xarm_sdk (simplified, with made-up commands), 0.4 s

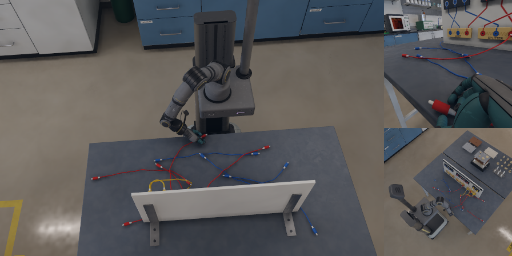R 292 -94 0, -26 69 -68, 93 36 0, 13, tips 14 21 90, 14 57 91, 5 36 62. Base. Camera 1239 -153 1574, -54 0 -84, 6 100 -3
arm.set_servo_cartesian([292.1, -94.3, 0.1, 179.8, -47.1, 111.0])
arm.set_gripper_position(136)
arm.move_thumb(14.2, 21.3, 90.5)
arm.move_index(14.2, 57.5, 91.2)
arm.move_middle(5.0, 36.2, 62.3)
base.move(0.0, 0.0, 0.0)

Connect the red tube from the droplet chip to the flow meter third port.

arm.set_servo_cartesian([291.8, -94.3, -0.2, 179.8, -47.0, 110.9])
arm.set_gripper_position(61)
arm.move_thumb(14.2, 26.3, 90.5)
arm.move_index(14.2, 52.5, 91.2)
arm.move_middle(5.0, 36.4, 62.9)
base.move(0.1, -0.1, 0.0)
